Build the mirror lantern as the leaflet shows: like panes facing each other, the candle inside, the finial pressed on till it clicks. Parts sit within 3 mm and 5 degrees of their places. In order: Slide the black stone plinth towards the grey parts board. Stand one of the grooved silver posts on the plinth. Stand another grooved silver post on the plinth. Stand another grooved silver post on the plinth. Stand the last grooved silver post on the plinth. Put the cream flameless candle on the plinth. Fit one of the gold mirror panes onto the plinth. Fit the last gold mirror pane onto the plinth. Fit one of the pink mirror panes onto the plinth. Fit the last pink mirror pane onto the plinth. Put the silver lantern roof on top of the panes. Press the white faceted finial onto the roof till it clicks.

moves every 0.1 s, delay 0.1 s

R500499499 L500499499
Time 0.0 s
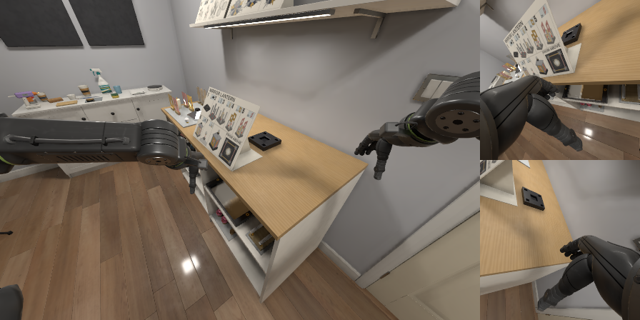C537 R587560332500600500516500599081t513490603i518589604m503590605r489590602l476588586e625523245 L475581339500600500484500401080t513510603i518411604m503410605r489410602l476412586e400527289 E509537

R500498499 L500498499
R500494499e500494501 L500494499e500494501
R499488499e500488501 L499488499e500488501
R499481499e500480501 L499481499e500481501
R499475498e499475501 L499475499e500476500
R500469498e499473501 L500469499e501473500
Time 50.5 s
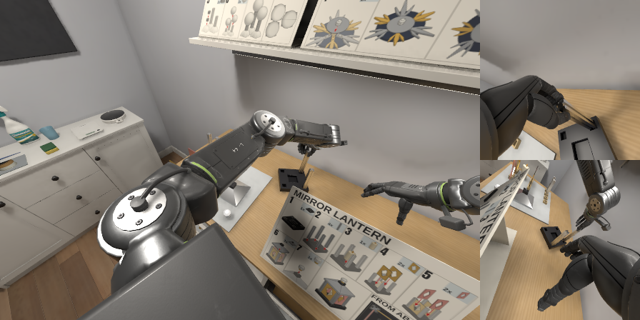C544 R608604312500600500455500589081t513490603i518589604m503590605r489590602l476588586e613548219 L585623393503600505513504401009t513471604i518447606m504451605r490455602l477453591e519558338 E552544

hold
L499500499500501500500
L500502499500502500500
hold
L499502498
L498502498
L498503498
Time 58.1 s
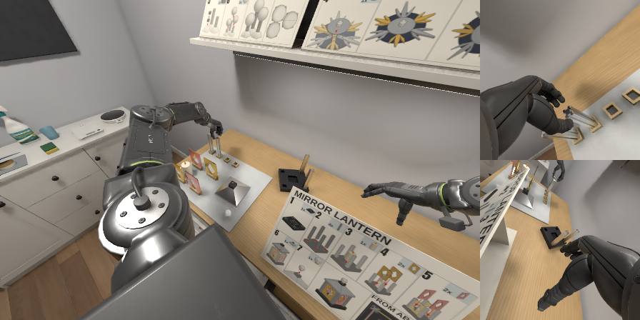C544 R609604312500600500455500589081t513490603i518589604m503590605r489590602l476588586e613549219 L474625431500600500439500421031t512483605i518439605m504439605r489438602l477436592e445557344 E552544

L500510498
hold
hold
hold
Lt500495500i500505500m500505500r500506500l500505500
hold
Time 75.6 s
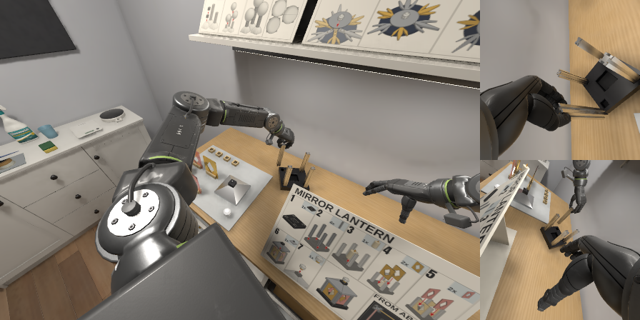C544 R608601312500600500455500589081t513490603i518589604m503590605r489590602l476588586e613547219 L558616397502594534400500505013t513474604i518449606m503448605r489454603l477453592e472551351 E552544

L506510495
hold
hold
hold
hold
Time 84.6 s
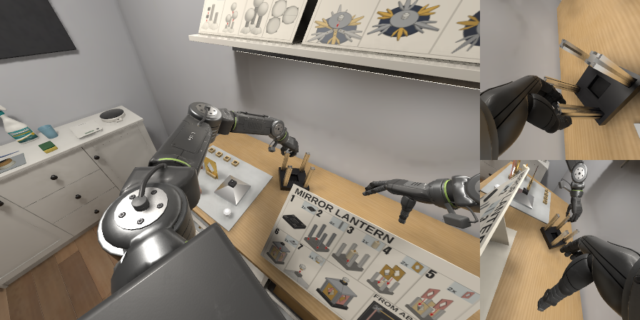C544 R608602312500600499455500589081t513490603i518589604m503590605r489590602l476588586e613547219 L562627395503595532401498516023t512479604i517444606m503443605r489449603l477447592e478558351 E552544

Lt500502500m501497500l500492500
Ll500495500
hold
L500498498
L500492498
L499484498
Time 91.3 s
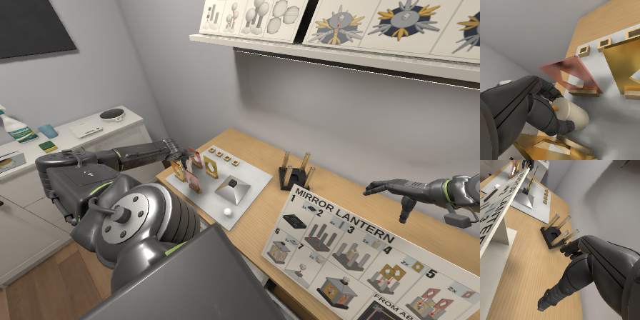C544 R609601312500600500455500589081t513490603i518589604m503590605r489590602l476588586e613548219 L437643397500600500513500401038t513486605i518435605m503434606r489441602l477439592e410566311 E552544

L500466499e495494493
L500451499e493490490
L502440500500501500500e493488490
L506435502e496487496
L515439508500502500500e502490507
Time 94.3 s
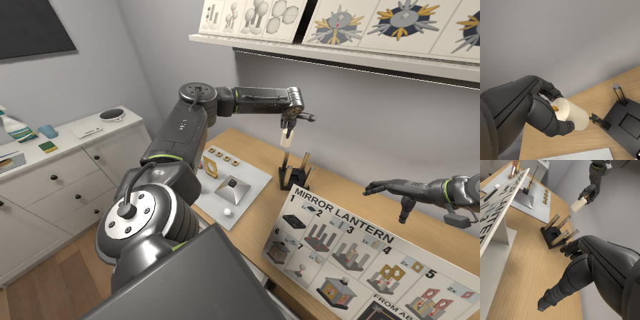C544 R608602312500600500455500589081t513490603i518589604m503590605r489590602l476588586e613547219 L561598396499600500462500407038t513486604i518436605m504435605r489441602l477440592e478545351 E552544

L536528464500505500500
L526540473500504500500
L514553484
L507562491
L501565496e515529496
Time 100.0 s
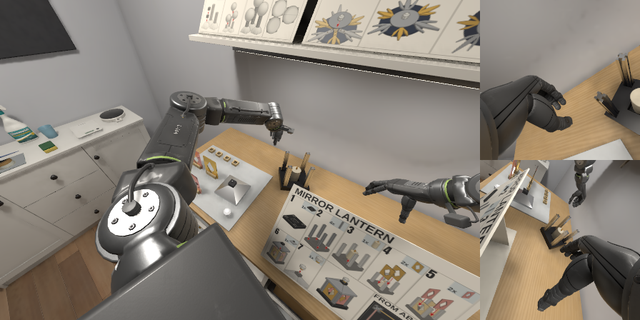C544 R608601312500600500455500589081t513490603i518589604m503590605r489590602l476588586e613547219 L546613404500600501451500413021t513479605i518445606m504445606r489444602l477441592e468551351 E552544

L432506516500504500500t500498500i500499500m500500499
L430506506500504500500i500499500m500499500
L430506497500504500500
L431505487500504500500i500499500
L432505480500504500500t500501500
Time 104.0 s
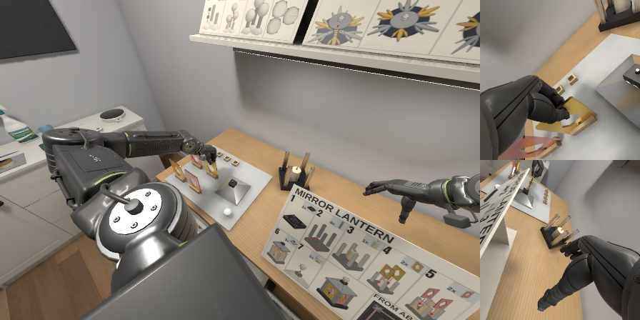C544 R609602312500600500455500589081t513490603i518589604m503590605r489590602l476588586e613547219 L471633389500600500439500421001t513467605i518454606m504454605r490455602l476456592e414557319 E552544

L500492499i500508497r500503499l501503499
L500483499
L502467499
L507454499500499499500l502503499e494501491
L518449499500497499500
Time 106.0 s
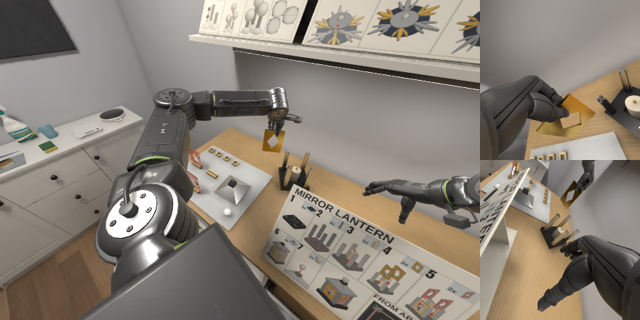C544 R608602312500600499455500589081t513490603i518589604m503590605r489590602l476588586e613547219 L548594394501600503466503406000t513465605i516453605m503454605r490456602l477458592e463548350 E552544

L566483501502493499500t499483493i500511496
L560486501502493499500
L548496501
L534507500502496500500
L519516500e526506493
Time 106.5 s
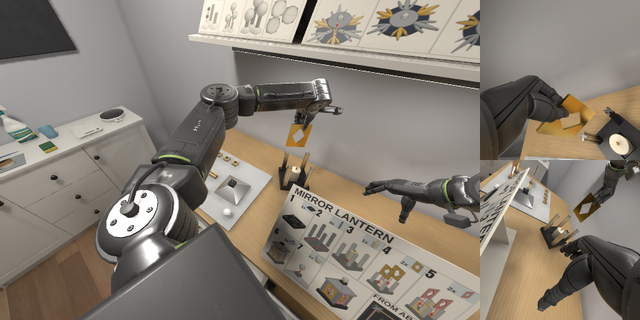C544 R608602312500600500455500589081t513490603i518589604m503590605r489590602l476588586e612547219 L574589395500600504475504403000t513465605i517453606m503454605r490456602l477458592e492545349 E552544

L508518500e515505496
L501513500e506504498
L499506499500500499500
hold
hold
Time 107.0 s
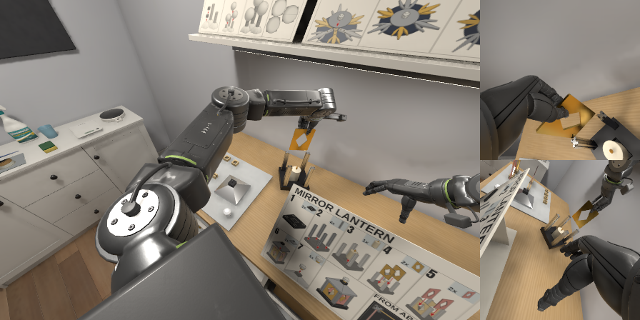C544 R608601312500600500455500589081t513490603i518589604m503590605r489590602l476588586e613547219 L577595395500600505477505403000t513465605i517453606m503454605r490456602l477458592e498546348 E552544

hold
L499500498499501500500
L499501497498503500500
L498502496497504500500
L498502495497504500500
L498502496
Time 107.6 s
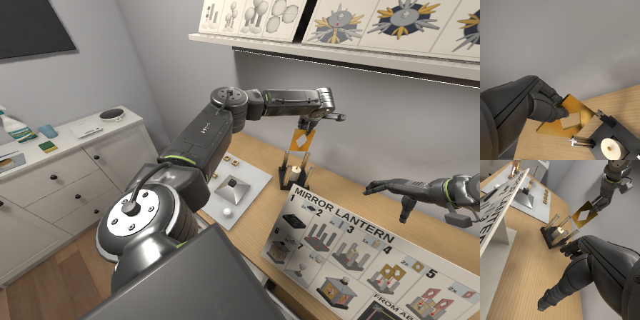C544 R608601312500600500455500589081t513490603i518589604m503590605r489590602l476588586e613547219 L577595395501600503474503404000t513465605i517453606m503454605r490456602l477458592e497547348 E552544

hold
L499501498
L499501498
L499502498
L499502498t498484493i500512495m500505497r500501500
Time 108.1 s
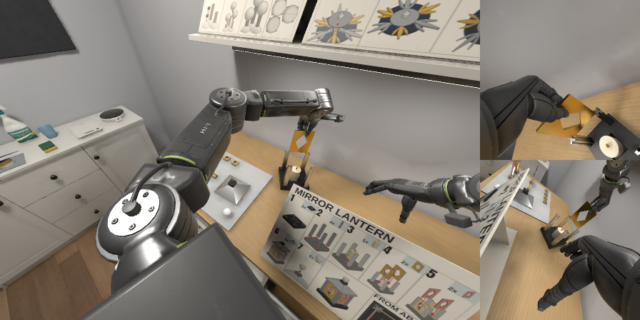C544 R608601312500600500455500589081t513490603i518589604m503590605r489590602l476588586e613547219 L577596394501600501472501404000t513465605i517453606m503454605r490456602l477458592e497547348 E552544

L500503498
L500503499
L500502499
hold
L499499498
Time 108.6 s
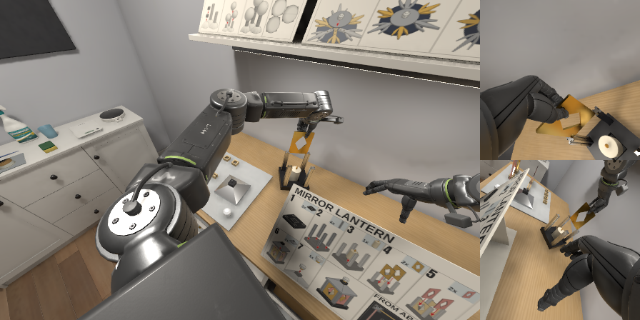C544 R608601312500600500455500589081t513490603i518589604m503590605r489590602l476588586e613547219 L577598394501600501472501404000t512466605i517453605m503455605r489456602l477458592e497548348 E552544

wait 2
L499506498
L500514498
L500528499499499500500
L500538499
L499546499
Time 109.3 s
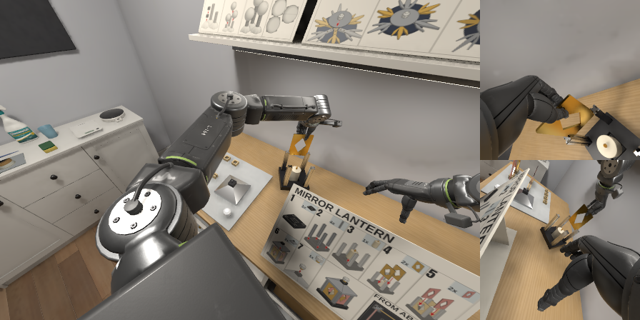C544 R608601312500600500455500589081t513490603i518589604m503590605r489590602l476588586e613547219 L577602394501600501472501404000t512466605i517453605m503455605r489456602l477458592e497550348 E552544

L499548498500499500500
L499545498500499500500e512520495
L500540498500499500500
L499530498500499500500
L499521498
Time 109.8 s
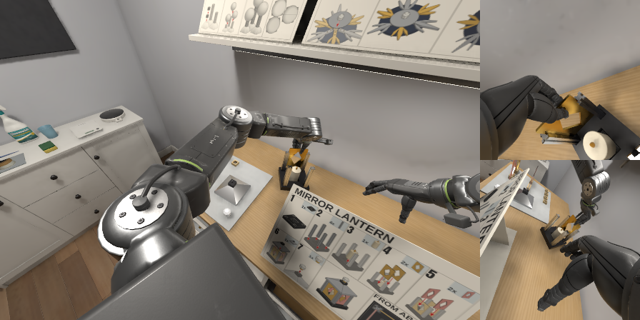C544 R608601312500600500455500589081t513490603i518589604m503590605r489590602l476588586e613547219 L577622394500600500474500403000t512466605i517453605m503455605r489456602l477458592e500559347 E552544

L499510498
L499504499
hold
hold
hold
Lt499491497i500506498m501502499
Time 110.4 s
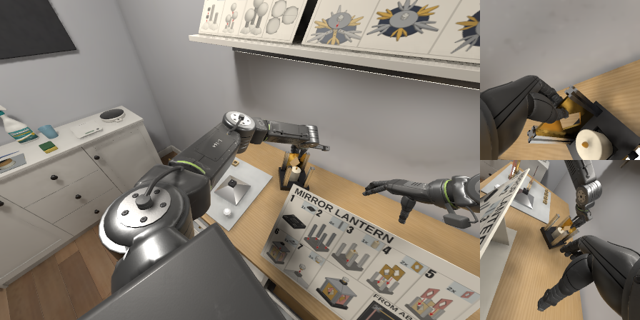C544 R608602312500600500455500589081t513490603i518589604m503590605r489590602l476588586e613547219 L577628394500600500474500403000t512466605i517453605m503455605r489456602l477458592e502562346 E552544

Lt501500500i500501500m500501500r500501500
Lt500501500i500499500m500499500r500499500l500499500
Lt500501500i500498500m499498500r500498500l500498500
Lt499501500i500497500m500497500r500497500l500497500
Lt499502500i500497500m500497500r500496500l500496500
Lt500509499i500492500m500492500r500493500l500489500
Li500494500m500494500r500492500
Lt501506499i501497500r500493500l500493500
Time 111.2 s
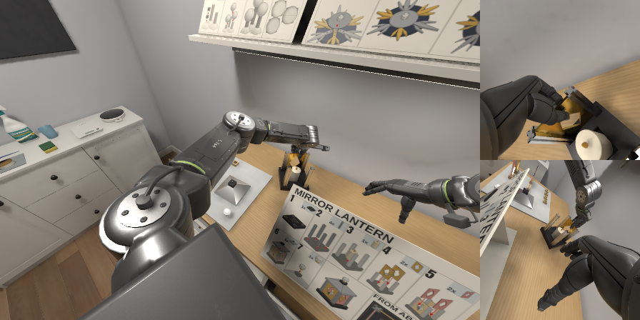C544 R608602312500600500455500589081t513490603i518589604m503590605r489590602l476588586e613547219 L577628394500600500474500403008t512470605i517448606m503450605r489452602l477453592e502562346 E552544

Lm501498500l500495500
hold
hold
L499495498
L499489498
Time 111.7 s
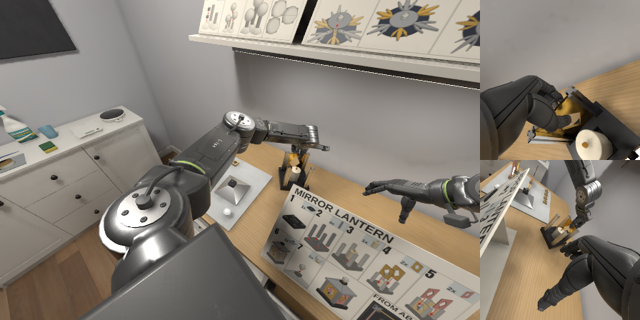C544 R608602312500600500455500589081t513490603i518589604m503590605r489590602l476588586e613547219 L577628394500600500474500403018t513476604i518445605m503445605r489445602l477444592e502562346 E552544

L498478498
L496467498
L488465498500501500500
L477470497500502500500
L462481496500503500500e461487511
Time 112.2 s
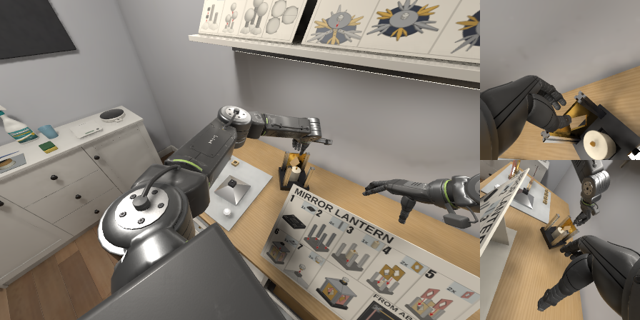C544 R608602312500600500455500589081t513490603i518589604m503590605r489590602l476588586e613547219 L576619394501600500474500403018t513476604i518445605m503445605r489445602l477444592e498558348 E552544

L448491495500504500500e448490510
L437498495500505501500
L431501494499505501500
L429503493499505501500
L429503493499506500500
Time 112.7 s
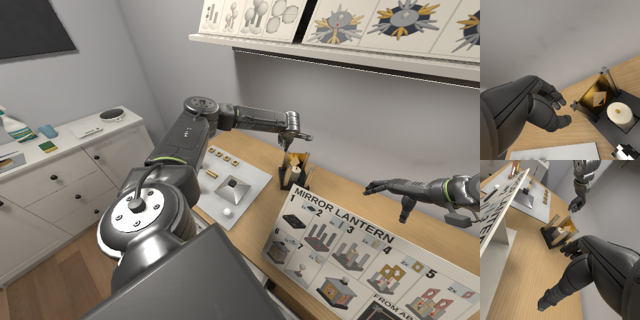C544 R608601312500600500455500589081t513490603i518589604m503590605r489590602l476588586e613547219 L555614393501600501469501405018t513476604i518445605m503445605r489445602l477444592e475554351 E552544

L429503493499506500500
L429503493499506501500
L429503493499505501500
L429503493499505501500
L429503493499505500500
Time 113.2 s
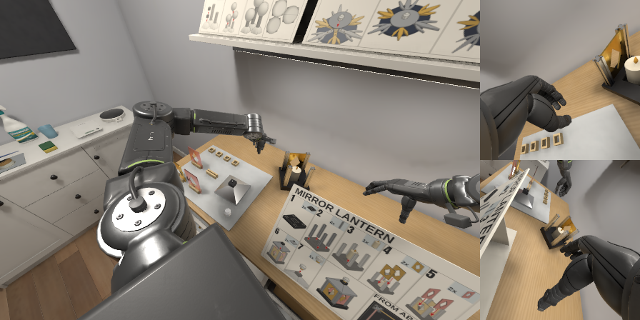C544 R608601312500600500455500589081t513490603i518589604m503590605r489590602l476588586e613547219 L525616391500600501461501408018t513476604i518445605m503445605r489445602l477444592e445554345 E552544

L429503493500506500500
L429503494500506500500
L429503494500506501500e456499458
L430502494500505501500e461501458
L431502493499505500500
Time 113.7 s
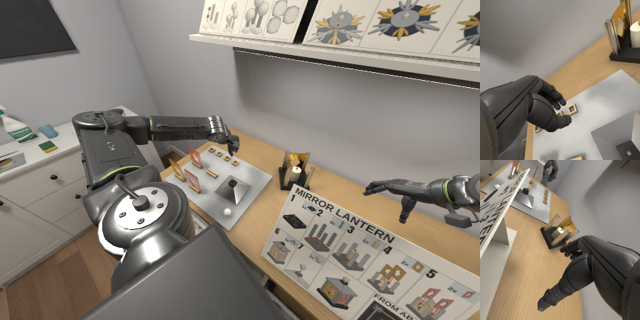C544 R609601312500600500455500589081t513490603i518589604m503590605r489590602l476588586e613547219 L495617389500600500453501412018t513476604i518445605m503445605r489445602l477444592e422553329 E552544

L431502493499505500500
L430503493500505500500
L430502494500505500500e479494463
L430502494500505501500e481499465
L430502494500506501500
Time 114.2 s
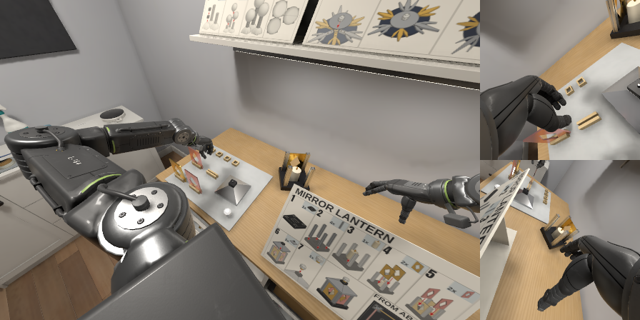C544 R609602312500600500455500589081t513490603i518589604m503590605r489590602l476588586e613548219 L462619386501600500446500416018t513476604i518445605m503445605r489445602l477444592e407552308 E552544

L431502494500506501500
L436503494500505500500
L446503495500504500500
L461506496500503500500
L476509497
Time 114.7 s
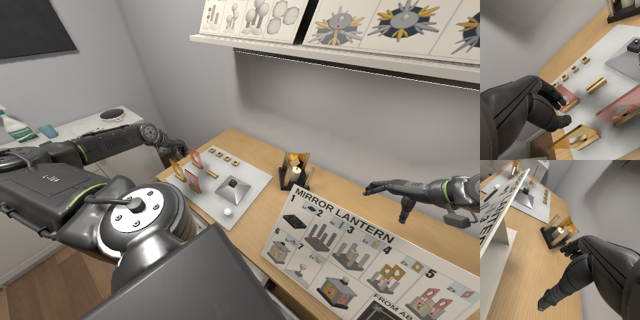C544 R609602312500600500455500589081t513490603i518589604m503590605r489590602l476588586e614548219 L437621385501600500441500420018t513476604i518445605m503445605r489445602l477444592e403555299 E552544

L489510498500501501500
L496506498
hold
hold
hold
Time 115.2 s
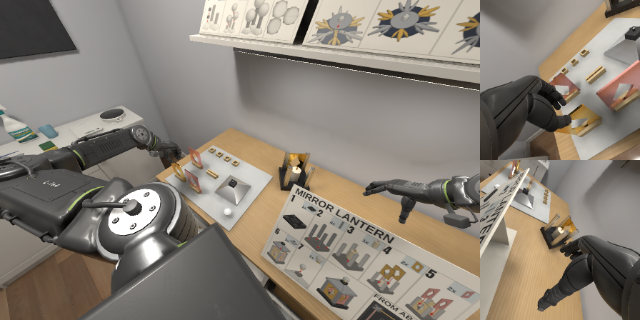C544 R609602312500600500455500589081t513490603i518589604m503590605r489590602l476588586e613548219 L431624384500600500439500421018t513476604i518445605m503445605r489445602l477444592e403558297 E552544

hold
L500503499
L500508499
L500517499
L500522499
L500521498
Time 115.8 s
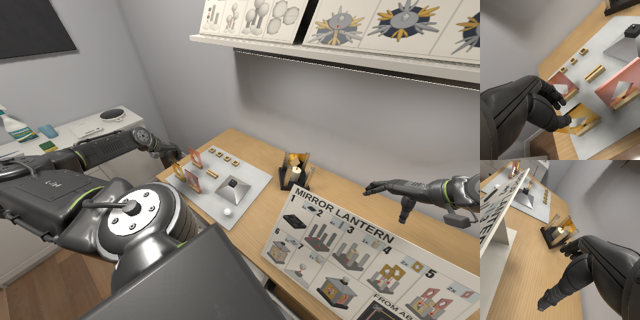C544 R609602312500600500455500589081t513490603i518589604m503590605r489590602l476588586e613548219 L431627384500600500439500421018t513476604i518445605m503445605r489445602l477444592e403559298 E552544

L500516498
L499509498
hold
hold
Lt500498500i500503500m500502500r500503500l500503500
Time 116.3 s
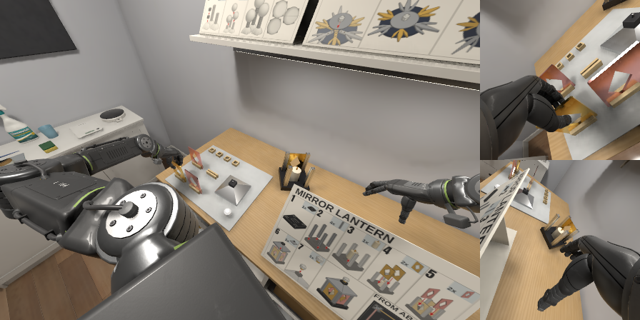C544 R609602312500600500455500589081t513490603i518589604m503590605r489590602l476588586e613548219 L431633384500600500439500421018t513476604i518445605m503445605r489445602l477444592e404562299 E552544

Lt500495500i500506500m500504500r500505500l500505500
Lm500504500r500505500l500505500
Lt500496500i500506500m500505500r500506500l500506500
Lt500496500i500506500m500505500r500506500l500506500
Lt500496500i500506500r500506500l500506500
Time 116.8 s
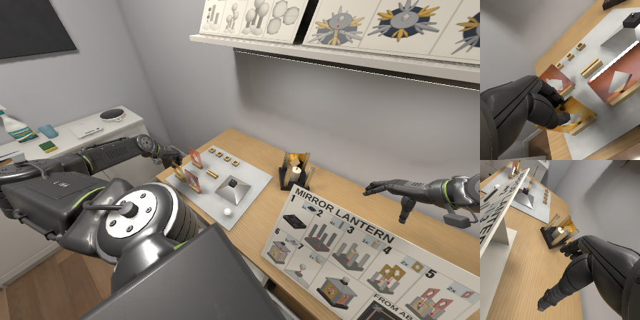C544 R609602312500600500455500589081t513490603i518589604m503590605r489590602l476588586e613548219 L431633384500600500439500421007t513471604i518452606m503450605r489451602l477450592e404562299 E552544

Lt500496500i500505499m500505500r500505500l500505500
Lt500501500i500503499m500505500
Lm500505500r500501499
Lt500494498i500504499m500500499r500502499l500504500
Lt501486496i499506498m500499499r501502499
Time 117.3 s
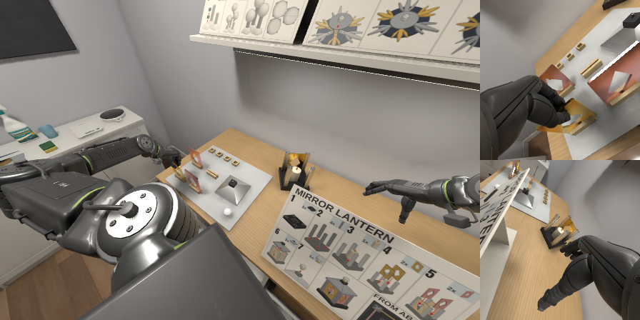C544 R609602312500600500455500589081t513490603i518589604m503590605r489590602l476588586e613548219 L431633384500600500439500421002t513471605i518456605m503457605r489457602l477456592e404562299 E552544

Lt502480493i499509497m500501498
L500498499r501503499l501502499
L500493499
L501486499i499510496
L502476499
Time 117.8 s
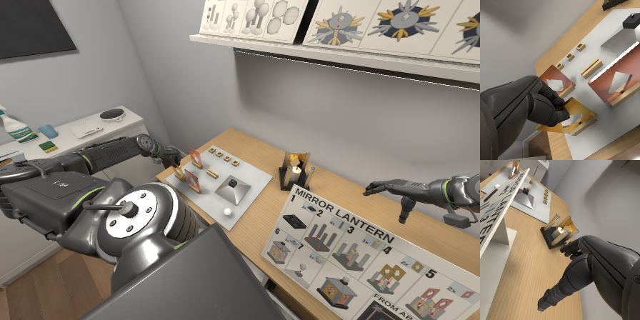C544 R609602312500600500455500589081t513490603i518589604m503590605r489590602l476588586e613548219 L431632384500600500439500421000t513469605i518457606m503456604r490457602l476458592e404562299 E552544

L505470499i499509496
L516472503501499500500
L529478506501498500500e502487509
L544484511501496500500i498511495m500502499
L555486514501495499500
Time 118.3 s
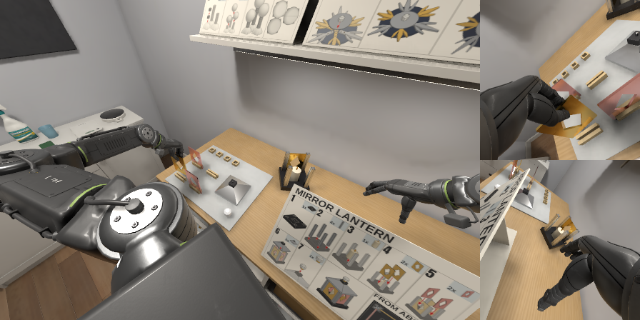C544 R609601312500600500455500589081t513490603i518589604m503590605r489590602l476588586e614547220 L438622386500600500440500420000t514468604i518456606m503456604r490458602l477459592e404556300 E552544

L562486515500495499500
L565485514501495499500t500485494e517491536
L566485512501495499500
L566484511501495499500
L565484509501495499500
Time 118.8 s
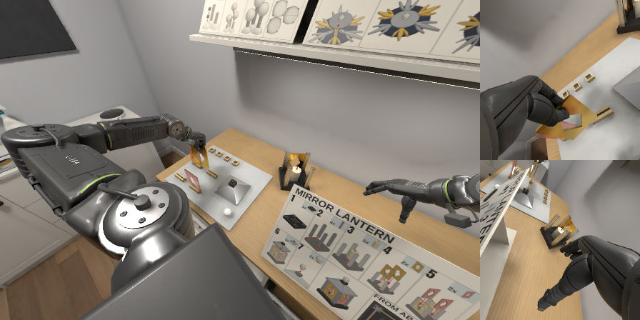C544 R609601312500600500455500589081t513490603i518589604m503590605r489590602l476588586e613547219 L464616393500600501446501416000t513467604i517455606m503456604r490458602l477460592e409551312 E552544

L566484507501494500500
L566484504501494500500
L566484502501494500500
L566484499502495499500
L566484496502495499500
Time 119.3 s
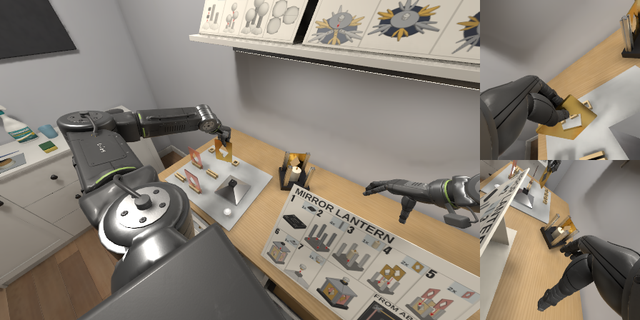C544 R609602312500600500455500589081t513490603i518589604m503590605r489590602l476588586e613547219 L492610396500600501454501411000t513467604i517455606m503456604r490458602l477460592e420552328 E552544

L566484493501495499500
L566484491501494500500
L566484488501494500500
L565484485502495499500
Re499502502 L564485481501495499500e553498524
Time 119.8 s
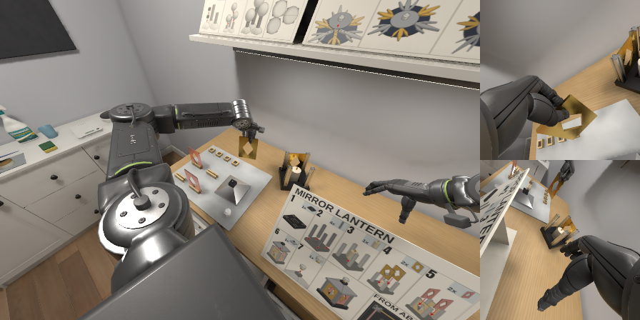C544 R609602312500600500455500589081t513490603i518589604m503590605r489590602l476588586e613547219 L521604393500600503461503408000t513467604i517455606m503456604r490458602l477460592e438553341 E552544

L563485478501495499500
L563484477501495500500
Re499500502 L562484475501495500500e561492514
L562485473501495500500e565485510
L561485472501495499500e566476505
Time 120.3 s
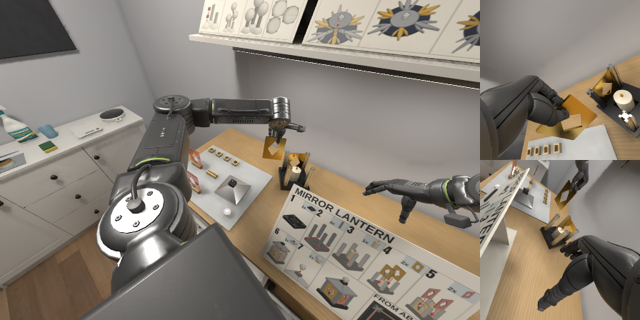C544 R608601312500600500455500589081t513490603i518589604m503590605r489590602l476588586e613547219 L548597384500600504468504405000t513467604i517455606m503456604r490458602l477460592e461552350 E552544

L559485471501495499500e565468499
L555486472501495499500e564465493
L545489477501496500500e554470490
L534494482501497500500t499485494i500512495e542479490
L520502489e529487492
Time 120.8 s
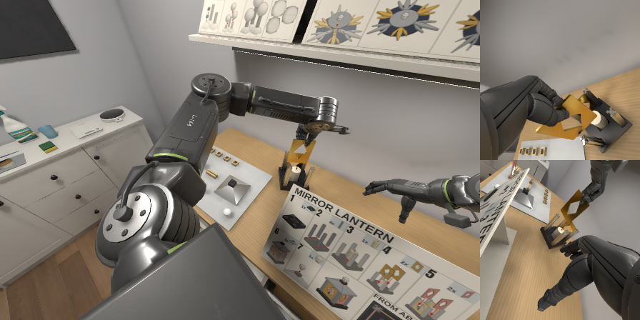C544 R608601312500600500455500589081t513490603i518589604m503590605r489590602l476588586e612547219 L571593373500600505475505403000t513467604i517455606m503456604r490458602l477460592e487540350 E552544

L510508493e517494495
L503508497
hold
L499501499
hold
